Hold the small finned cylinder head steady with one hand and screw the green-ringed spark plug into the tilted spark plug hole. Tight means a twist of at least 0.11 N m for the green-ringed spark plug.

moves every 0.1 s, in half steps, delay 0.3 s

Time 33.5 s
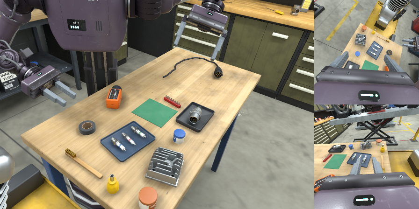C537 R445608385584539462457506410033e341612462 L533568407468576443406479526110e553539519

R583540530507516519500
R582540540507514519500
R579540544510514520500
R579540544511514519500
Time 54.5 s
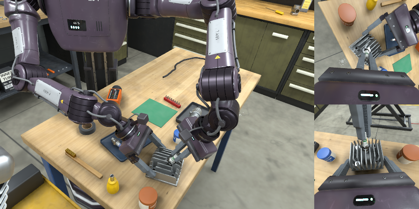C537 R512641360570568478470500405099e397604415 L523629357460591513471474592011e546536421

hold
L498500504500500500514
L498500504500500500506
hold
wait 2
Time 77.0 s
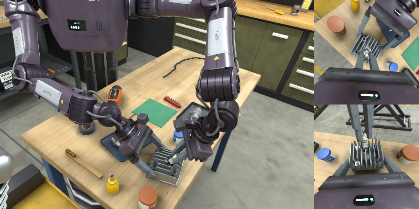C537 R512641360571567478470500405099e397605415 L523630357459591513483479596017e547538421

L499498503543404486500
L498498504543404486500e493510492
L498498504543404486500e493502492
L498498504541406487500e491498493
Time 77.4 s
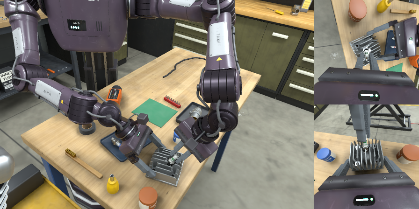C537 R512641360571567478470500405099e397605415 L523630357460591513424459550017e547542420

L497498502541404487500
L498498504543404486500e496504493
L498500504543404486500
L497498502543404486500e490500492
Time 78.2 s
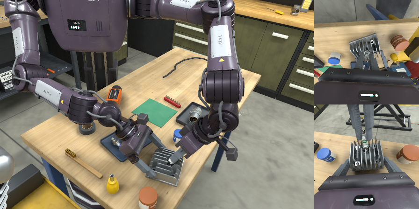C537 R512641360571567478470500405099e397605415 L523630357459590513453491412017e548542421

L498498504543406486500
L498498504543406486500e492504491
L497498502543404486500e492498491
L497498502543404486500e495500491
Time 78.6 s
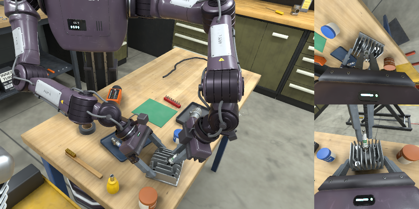C537 R512641360571567478470500405099e397605415 L523630357460591513523524406017e547543420

L498500504543404486500e495506491
L498498504543404486500e493500492
L498498504543404486500
L498498504543404486500e495506491
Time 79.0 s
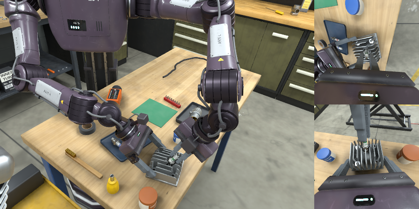C537 R512641360571567478470500405099e397605415 L523630357460591513580542456017e547543420

L498498504543402486500e494496494
L497496502540410488500
L498498504524446493500
L498498504508480498500
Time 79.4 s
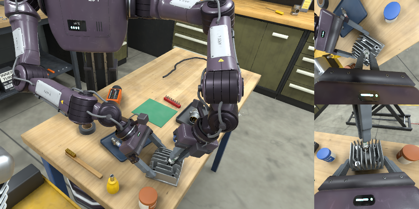C537 R512641360571567478470500405099e397605415 L523630357460591513588534534017e547542420

hold
L498498504500500500483
hold
hold
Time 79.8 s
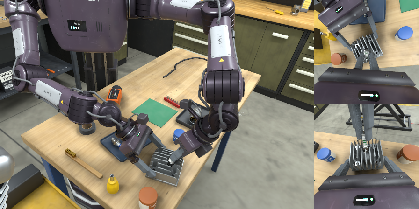C537 R512641360571567478470500405099e397605415 L523630357459590513571523566017e548544421

hold
hold
hold
L498498504496508500500
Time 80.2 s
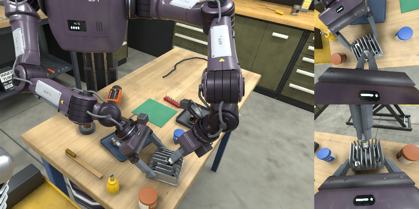C537 R512641360571567478470500405099e397605415 L523630357459590513571523566011e548544420

L498498504481542504500
L497498502467576510500e489480490
L498498504459592513500
L498498504456596512500
L498498504456596512500
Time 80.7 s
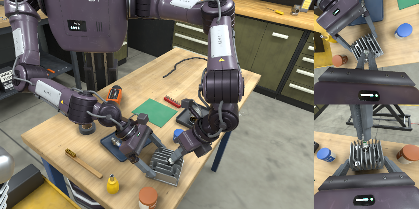C537 R512641360571567478470500405099e397605415 L523630357459591513579528554011e548543420

L498498504457596514500e493502492
L498498504457596514500
L498498504457596514500e493502492
L498498504456596512500e494506494
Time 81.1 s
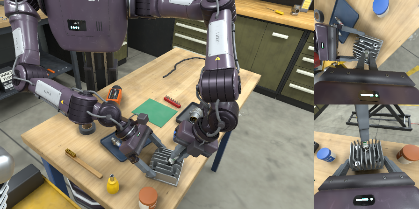C537 R512641360571567478470500405099e397605415 L523630357460591513585542470011e547539420

L498498504457596514500
L498498504457596514500e493504492
L497500502456594512500
L498500501457594514500e493506492
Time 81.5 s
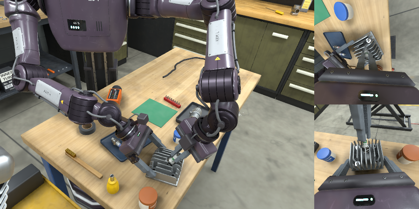C537 R512641360571567478470500405099e397605415 L523630357459591513535528411011e547538420

L498500501457596514500e495510491
L498498501456596512500
L498498501456596512500e494500494
L497498502457596514500e493506492
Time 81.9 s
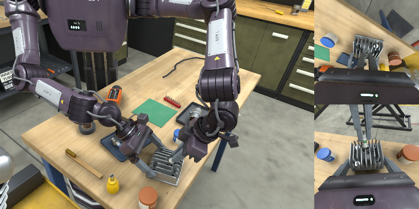C537 R512641360571567478470500405099e397605415 L523630357459590513473501404011e547538420

L497498502457596514500e493504492
L497498502456596512500e494502494
L497498502457596514500e493502492
L497498502457596514500e493504492
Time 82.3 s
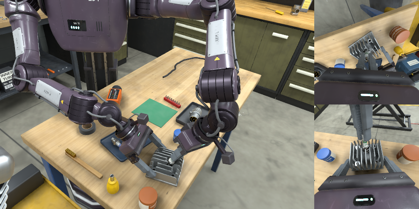C537 R512641360571567478470500405099e397605415 L523630357460591513415468459011e547538420

L497498502455598515500e497504495
L497498502455598515500e494504494
L497498502457596514500e493504492
L498498504457594514500e494506494
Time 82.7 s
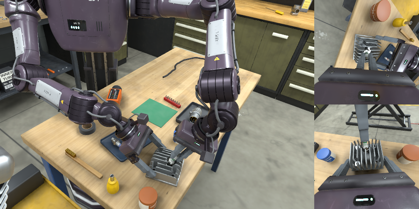C537 R512641360571567478470500405099e397605415 L523630357460591513417458537011e547538420

L498498504459588513514
L498498504475556508506
hold
hold
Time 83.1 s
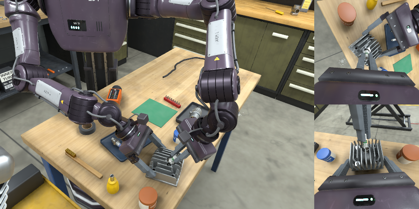C537 R512641360571567478470500405099e397605415 L523630357460591513470474592011e547538421

L497498502500500500500
hold
hold
hold
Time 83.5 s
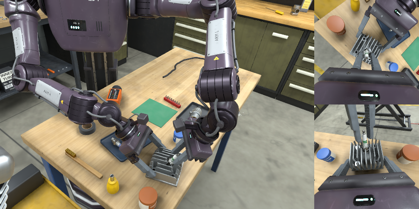C537 R512641360571567478470500405099e397605415 L523630357460591513486480597019e546537420

L498498504518460494500
L498498504535418489500
L499500503543404486500
L499498503543404486500
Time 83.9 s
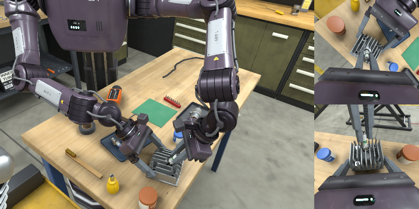C537 R512641360571567478470500405099e397605415 L523630357460591513475476594017e547538420

L498498504543404486500
L498498504543404486500e496508493
L498498504543404486500
L497496502541404487500e494502494
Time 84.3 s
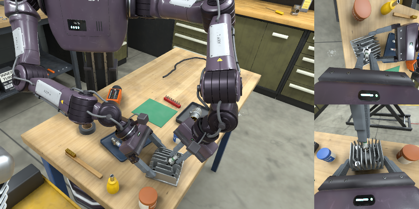C537 R512641360571567478470500405099e397605415 L523630357460591513419458541017e547543420

L498500504543404486500e495500491
L498498504543404486500e490500492
L497498502543404486500e490500492
L497496502543404486500
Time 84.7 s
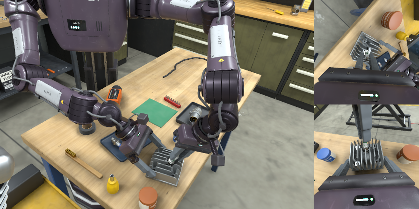C537 R512641360571567478470500405099e397604415 L523630357459591513413466463017e548543420

L496498505543404486500e496502493
L498500504543404486500e493496492
L499498503543406486500
L498498504543406486500e495502491
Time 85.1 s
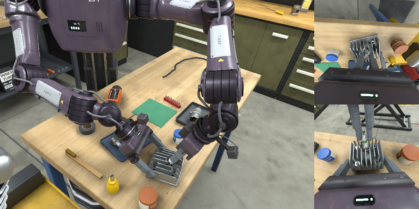C537 R512641360571567478470500405099e397605415 L523631357459591513461495408017e548543421

L497498502543404486500e495498491
L498496504543404486500e493498492
L498498504543404486500e496500493
L497498502543404486500
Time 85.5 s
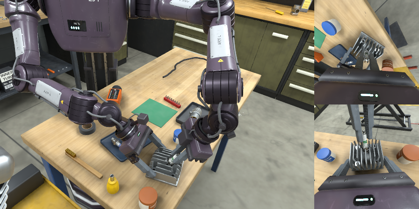C537 R512641360571567478470500405099e397605415 L523630356460591513532527409017e547543420

L497498502543404486500e492502491
L498500504543404486500
L498496504543404486500e493498492
L499500505543404486500
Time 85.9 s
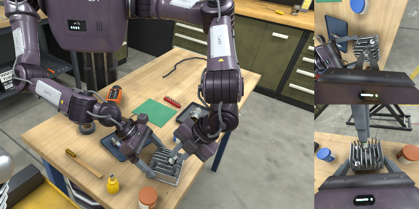C537 R512641360571567478470500405099e397605415 L523631357460591513584542466017e547543420

L497496502541404487500e495500496
L498500504540410488500
L498496504525444492500
hold
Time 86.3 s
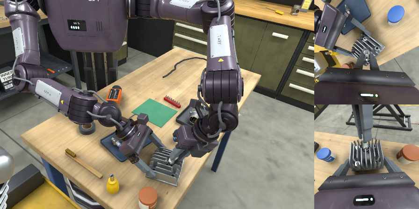C537 R512641360571567478470500405099e397605415 L523631357459590513584532544017e547543420

hold
L497498502499500498483
hold
hold
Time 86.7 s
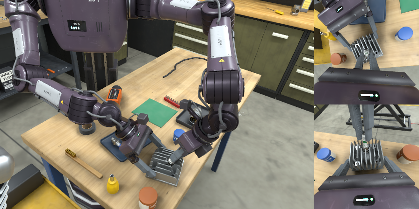C537 R512641360571567478470500405099e397605415 L523630357459590513571522566017e547544420

L498498504
hold
hold
L498498504497508502500
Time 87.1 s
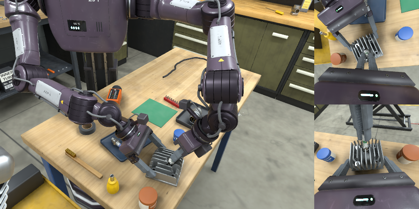C537 R512641360571567478470500405099e397605415 L523630357460591513571522566011e548544420

L498498504481542507500
L498498504467576510500
L498498504459592513500e489478493
L498498504457596514500
L498498504459596513500
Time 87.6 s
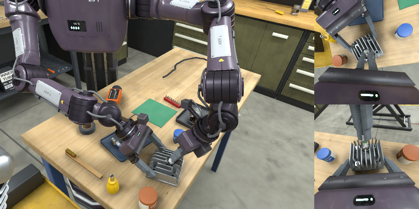C537 R512641360571567478470500405099e397605415 L523630357460591513583530547011e548543421

L498498504459596513500e492494491
L498498504457596514500e493502492
L498498504457596514500e496506493
L498498504456596512500e494504494
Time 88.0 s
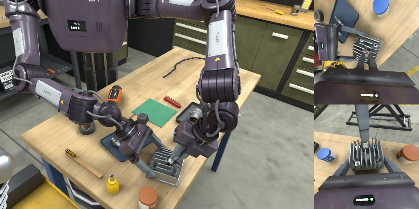C537 R512641360571567478470500405099e397605415 L523630357460591513586542470011e547538421

L498498504456596512500e491504493
L498498504457596514500
L499498503457596514500e492504491
L499498503456596512500e496510493
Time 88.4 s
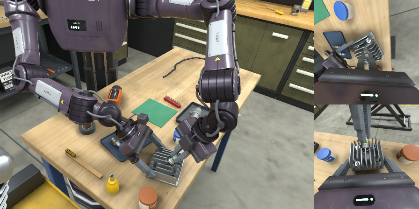C537 R512641360571567478470500405099e397605415 L523630357459591513536528411011e547539421

L499498503456596512500
L497498502457596514500e496502493
L497498502457596514500e492508491
L497498502457596514500e496506493
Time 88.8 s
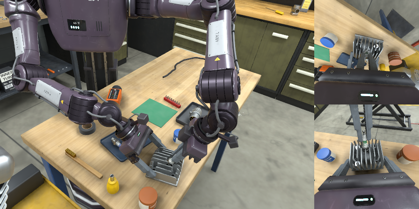C537 R512641360571567478470500405099e397605415 L523631357459590513464497407011e547538421

L497498502456596512500
L497498502457596514500e493500492
L497498502457596514500e496508493
L497498502457596514500
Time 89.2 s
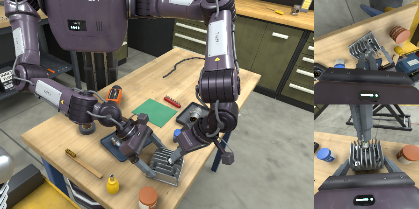C537 R512641360571567478470500405099e397605415 L523631357460591513414468460011e547538420

L497498502457596514500e493504492
L497498502457596514500
L498498504457594514500e491506493
L498498504457596514500
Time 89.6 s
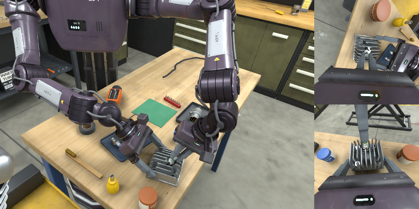C537 R512641360571567478470500405099e397605415 L523631357460591513414458528011e546538420

L498498504460590515514
L498498504475556508506
hold
L498498504498502501500
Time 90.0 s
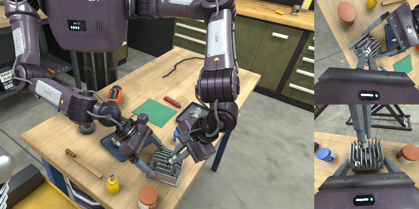C537 R512641360571567478470500405099e397605415 L523631357460591513470474592011e546537420

hold
hold
hold
hold
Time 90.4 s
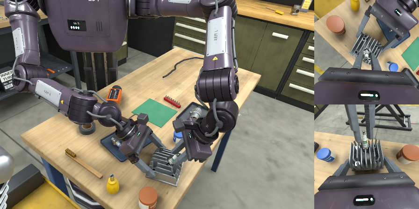C537 R512641360571567478470500405099e397605415 L523631357459591512487481597017e547536421

hold
L497498502519460493500
L497498502537420487500
L498498504541406487500
L499498503541404487500
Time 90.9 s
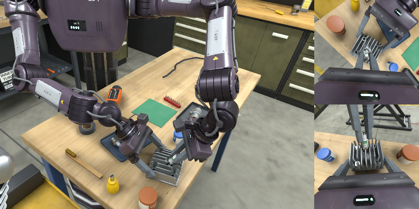C537 R512641360571567478470500405099e397605415 L523631357460591513482479596017e546537420

L499498503543404486500
L498498504543404486500
L495498503543404486500e493510492
L498498504543404486500e493500492
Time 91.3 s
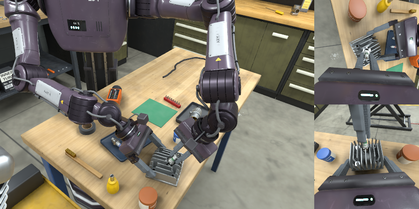C537 R512641360571567478470500405099e397605415 L523631357459591512430460559017e547541421

L497496502543404486500e492500491
L498498504543404486500e495504491
L498500504543404486500e493500492
L498498504543404486500
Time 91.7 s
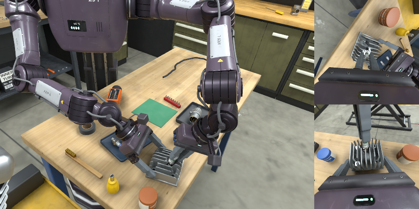C537 R512641360571567478470500405099e397605415 L523631357460591513411464473017e547543420

L497496502543404486500e495506491
L498498504543404486500e493498492
L498498504543404486500e493498492
L497498502543404486500e495502491
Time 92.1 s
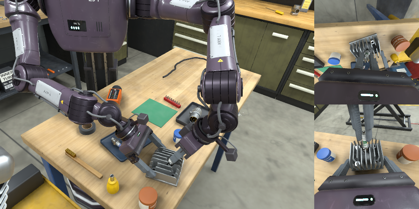C537 R512641360571567478470500405099e397605415 L523631357459590513452491413017e548543420

L498498504543404486500e493504492
L498498504543404486500e493502492
L498498504543404486500
L497498502543406486500e491502489
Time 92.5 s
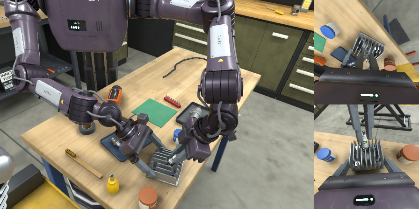C537 R512641360571567478470500405099e397605415 L523631357459591513523524406017e548543420

L498500504543404486500e490496492
L497498502543404486500
L498498504543404486500e493500492
L498498504543404486500e496496493
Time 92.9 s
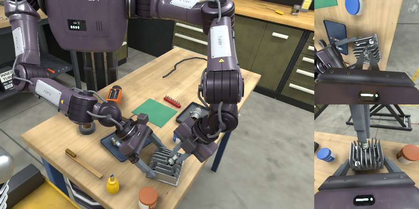C537 R512641360571567478470500405099e397605415 L523631357460591513580542456017e547543420

L498496504543404486500e493502492
L498498504540410488500
L498498504524444493500
hold
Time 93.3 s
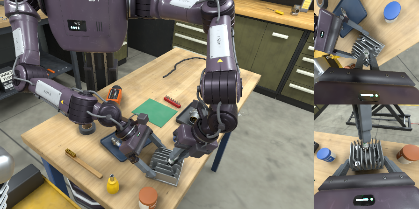C537 R512641360571567478470500405099e397605415 L523630357460591513588534534017e547543420

L498498504502498499500
L497498502500500500483
hold
hold
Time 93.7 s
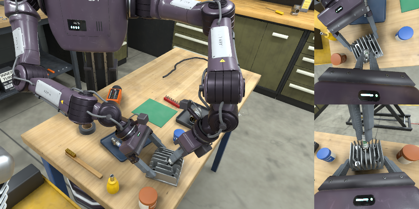C537 R512641360571567478470500405099e397605415 L523631357459590513572523566017e548545420

hold
L498498504
hold
L498498504497506499500
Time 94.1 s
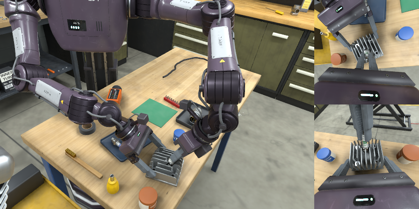C537 R512641360570567478470500405099e397605415 L523631357459590513571523566011e548545420

L498498504481540504500
L498498504466578509500
L498498504459594513500e490478492
L498498504457596514500
L498498504456596512500
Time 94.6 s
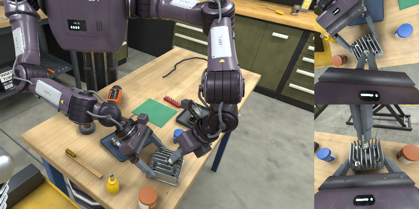C537 R512641360571567478470500405099e397605415 L523631357459591513583531547011e548543420

L498498504456596512500
L498498504459596513500e491504489
L498498504459596513500
L498498504457594514500
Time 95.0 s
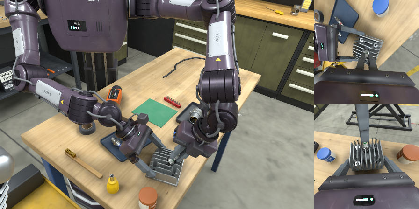C537 R512641360571567478470500405099e397605415 L523631357459591513585542470011e547538421

L498498504457596514500e497502495
L498498504457596514500
L499498503457596514500e493506492
L498498501457596514500
